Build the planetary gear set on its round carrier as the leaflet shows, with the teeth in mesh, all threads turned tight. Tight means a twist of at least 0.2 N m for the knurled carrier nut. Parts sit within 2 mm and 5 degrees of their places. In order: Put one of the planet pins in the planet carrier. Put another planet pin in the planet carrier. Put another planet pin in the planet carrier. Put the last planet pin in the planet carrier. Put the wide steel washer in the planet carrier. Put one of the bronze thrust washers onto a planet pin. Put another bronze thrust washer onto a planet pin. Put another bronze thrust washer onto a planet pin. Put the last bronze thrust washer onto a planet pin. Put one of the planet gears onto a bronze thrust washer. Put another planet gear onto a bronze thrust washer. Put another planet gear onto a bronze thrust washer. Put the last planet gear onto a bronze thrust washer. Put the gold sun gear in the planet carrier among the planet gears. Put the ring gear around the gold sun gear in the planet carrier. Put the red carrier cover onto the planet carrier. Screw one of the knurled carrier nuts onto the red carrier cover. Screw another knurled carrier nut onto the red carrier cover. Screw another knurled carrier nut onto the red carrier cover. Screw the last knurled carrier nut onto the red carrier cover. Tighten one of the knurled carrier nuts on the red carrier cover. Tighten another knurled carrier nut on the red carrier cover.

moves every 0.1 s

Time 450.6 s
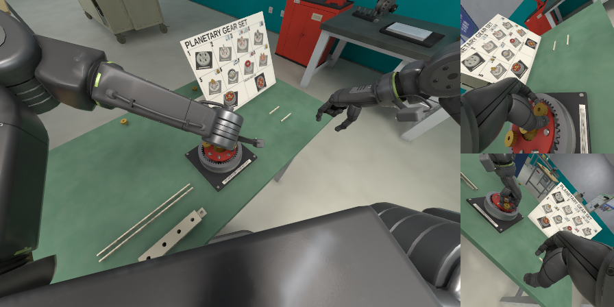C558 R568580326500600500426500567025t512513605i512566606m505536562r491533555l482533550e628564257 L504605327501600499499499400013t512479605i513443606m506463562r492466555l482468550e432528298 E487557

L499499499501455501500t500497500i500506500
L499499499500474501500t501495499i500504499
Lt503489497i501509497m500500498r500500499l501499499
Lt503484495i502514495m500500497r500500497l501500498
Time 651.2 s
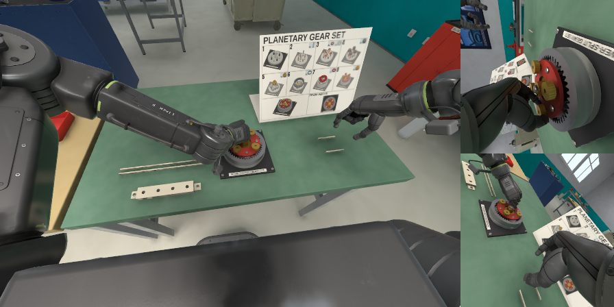C558 R577580319500600500433499575025t512513605i512566606m505536562r491533555l482533550e629563244 L506605336481571568404500473012t514479604i514445605m505463553r492464547l482465543e426535305 E493557

Lt500501500i500498500
Lt500502500i500499500
L499499499t500504500i500496500
Lt499504500i499495500m500501505r500502502l500500501
Lt499502500i499496500m500500505r500502505l501502505
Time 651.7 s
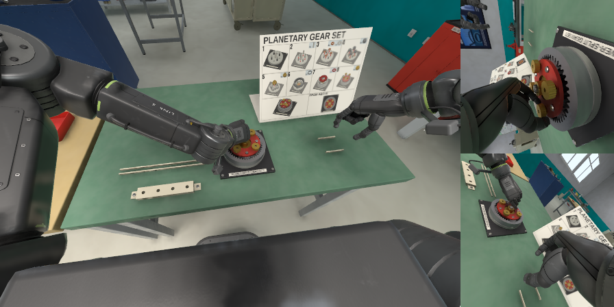C558 R577580319500600500433499575025t512513605i512566606m505536562r491533555l482533550e629563244 L506605336481571568404500473018t513483604i514441605m505463553r492465547l481465543e426535304 E493557

Lt499500500m500500505r500501504l500501503
Lm500500505r500500503l501501505
Lt500499500m500500505r500500502l500501503
Ll501501503
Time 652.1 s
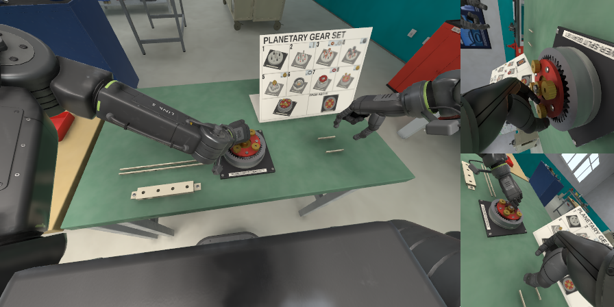C558 R577580319500600500433499575025t512513605i512566606m505536562r491533555l482533550e629563244 L506605336481571568404500473019t513483604i513439605m505464560r492466552l482467548e426535304 E493557

Lr500500502
Lr500500502l500500501
hold
L499500499500499500500r500500502
L500500500500494500500
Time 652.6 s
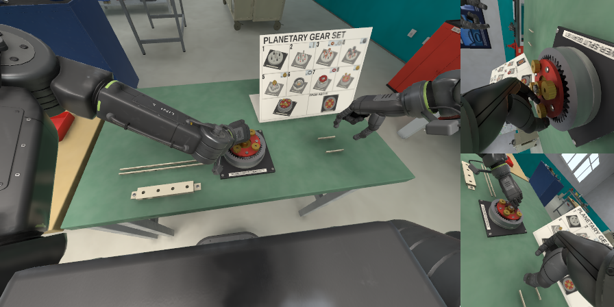C558 R577580319500600500433499575025t512513605i512566606m505536562r491533555l482533550e629563244 L506605336480571568404500472019t513482604i513439605m505463562r492466555l482467550e426535304 E493557

L501500502500487500500
L501500502501481500500
L501500501501478500500
L501499500501477500500e529504507
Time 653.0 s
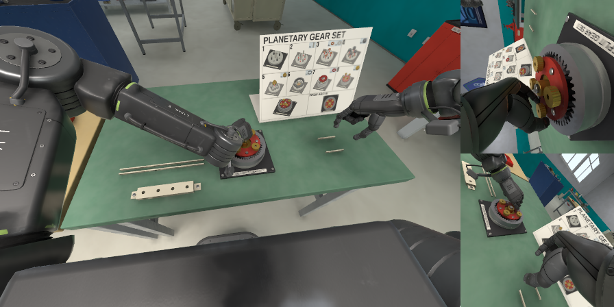C558 R577580319500600500433500575025t512513605i512566606m505536562r491533555l482533550e629563244 L506605337466571562412500452019t513482604i513439605m505463562r492466556l482467550e433537306 E493557

L501499500500478501500e532499505
L501499499500483501500e528494502
hold
hold
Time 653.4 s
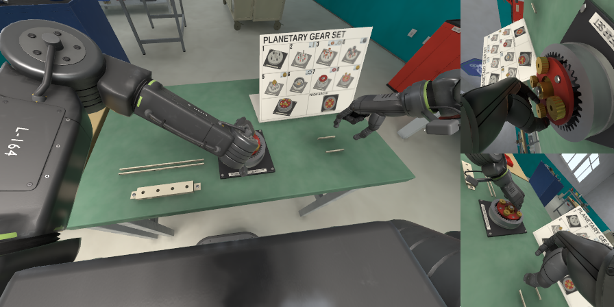C558 R577579319500600500433499575025t512513605i512566606m505536562r491533555l482533550e629563244 L506605337455571554423499437019t513482604i513439605m505463562r492466556l482467550e441536308 E493557

hold
hold
L499499500501500499500
Lt500498500i500503500e503494499
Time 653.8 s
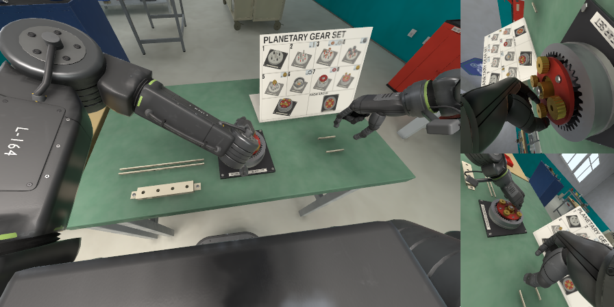C558 R577579319500600500433499575025t512513605i512566606m505536562r491533555l482533550e629563244 L506605337455571555423500436019t513482604i513439605m505463562r492466556l482467550e442536308 E493557

Lt500495500i500505500
Li500505500
Lt500501500i500505500
Li500505500
Li500504500
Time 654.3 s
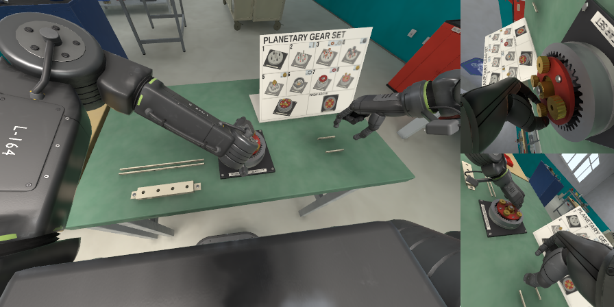C558 R577580319500600500433499575025t512513605i512566606m505536562r491533555l482533550e629563244 L506605337455571555423500436015t513481604i513445606m505463562r492466556l482467550e443534307 E493557

Lt501487497i502512496m500500499r500500499
Lt502475492i504522490m500500497r500500497l501500498
L499499498500501500500t503467487i505530484
L499499498500504499500i504529485m500500497
L499500498500508500500m500500497r500500498l501500498
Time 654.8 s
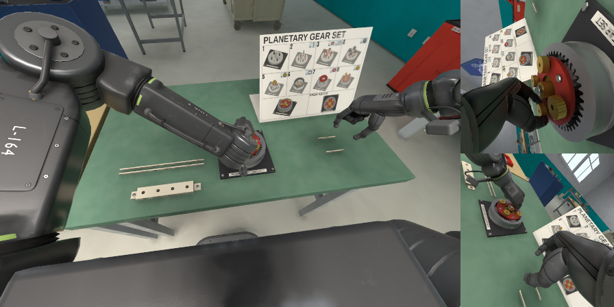C558 R577580319500600500433500575025t512513605i512566606m505536562r491533555l482533550e629563244 L506605337456571556422501438011t512479604i515447605m505463559r492466553l483467548e442534307 E493557

L498499498500510500500r500500498
L498499498500511500500t505469487i505528486m500500497r500500498l500500498
hold
L499499499500504500500m500500498r500500498l500500498
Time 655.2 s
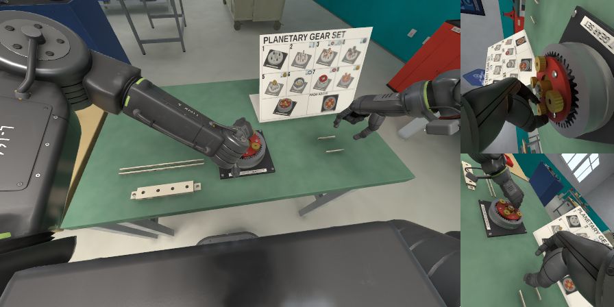C558 R577580319500600500433499575025t512513605i512566606m505536562r491533555l482533550e629563244 L506605337463571560415500447010t513478604i513447605m505463556r492466551l482467546e438534307 E493557

Lm500500498r500500498
hold
hold
L499499499500505499500m500499498r500499499l500499499
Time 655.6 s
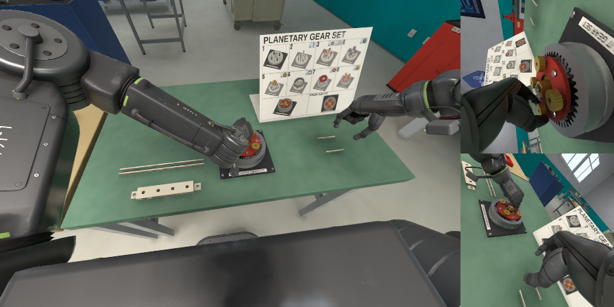C558 R577580319500600500433499575025t512513605i512566606m505536562r491533555l482533550e629563244 L506605337463571561414500448010t514478604i513447605m505463554r492467549l482467544e438533307 E493557

L499499498500509499500
L498499498500512500500e481504498
L498499498500512500500e479509498
L499500498500509500500t502471488r499499499l500499499
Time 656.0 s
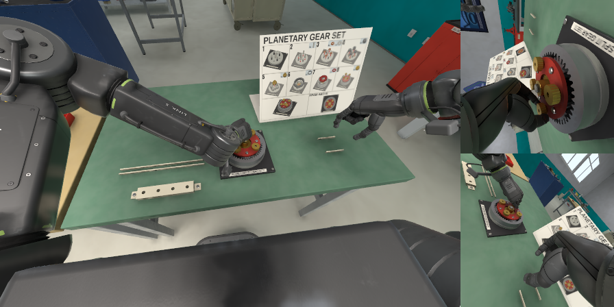C558 R577580319500600500433499575025t512513605i512566606m505536562r491533555l482533550e630563244 L506605337472571565408500460010t515477604i513446605m505462552r492466548l482466544e432535306 E493557

hold
hold
hold
L499499499500505499500t500471488i506530485r500499499
L499499499500509499500
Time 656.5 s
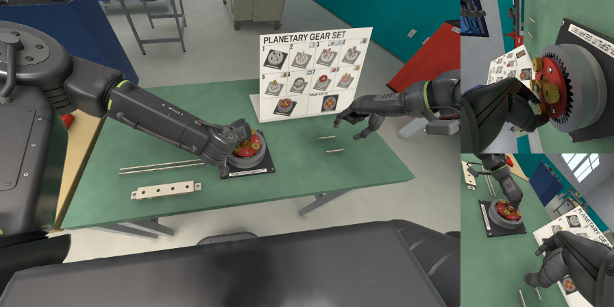C558 R577580319500600500433499575025t512513605i512566606m505536562r491533555l482533550e630563244 L506605337474571566407500463010t515477604i513446605m505462552r491465547l482465543e430535306 E493557

L499500499500509499500
L499500499
hold
hold
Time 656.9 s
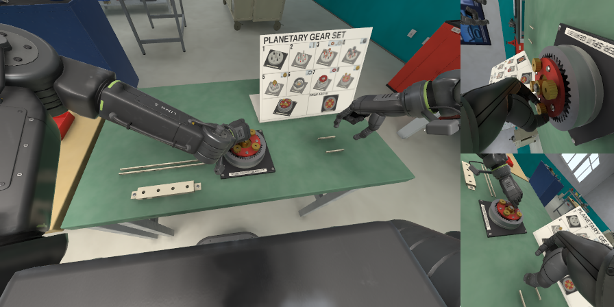C558 R577580319500600500433499575025t512513605i512566606m505536562r491533555l482533550e630563244 L506605337479571567405500470010t515477604i513446605m505462552r491464547l482465543e427535305 E493557

hold
L499500499501506500500t499472488i506530484
L499500499501510500500
L499500500500509500500
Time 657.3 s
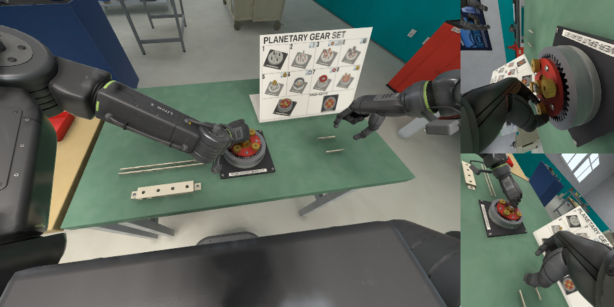C558 R577580319500600500433499575025t512513605i512566606m505536562r491533555l482533550e630563244 L506605337483571569403500476010t515477604i513446605m505462552r491464547l482465543e426535304 E493557

hold
hold
Lt498472489
hold
L500500500501502499500
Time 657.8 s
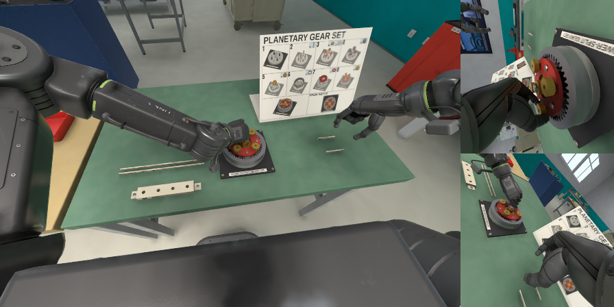C558 R577580319500600500433499575025t512513605i512566606m505536562r491533555l482533550e630563244 L506605337485571569402500478010t515477604i513446605m505462552r491464547l482465543e425535304 E493557

L499500500501506499500
L499500500500510500500t497471488
L498500500500509500500
hold
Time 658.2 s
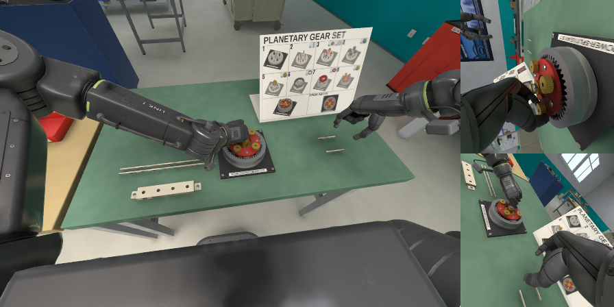C558 R577580319500600500433499575025t512513605i512566606m505536562r491533555l482533550e630563244 L505605337491571570401500487011t515477604i513446605m505462552r491464547l482465543e422535303 E493557

hold
hold
L499499500500505500500
L499499500500509500500
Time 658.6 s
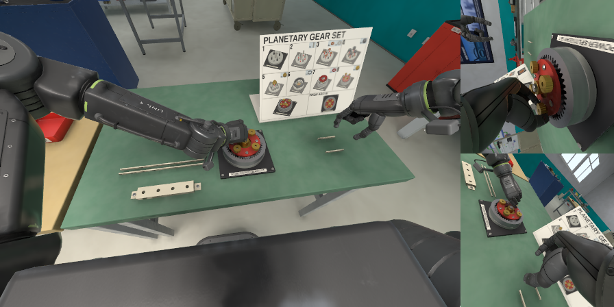C558 R577580319500600500433499575025t512513605i512566606m505536562r491533555l482533550e630563244 L505605337493571570401500490011t515477604i513446605m505462552r491464547l482465543e421535303 E493557

L499499500500509499500t496471488
hold
hold
hold
Lt498478493i505524490
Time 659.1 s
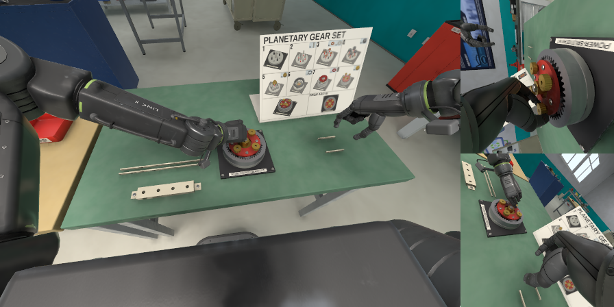C558 R577580319500600500433499575025t512513605i512566606m505536562r491533555l482533550e630563244 L505605337497571570400501495011t515478604i512446605m505462552r491464547l482465543e419535302 E493557

Lt498492498i501508498
Lt500501500i500499500
Lt500501500i500499500
Lt499502500i500498500
L499500500t499501500i500498500
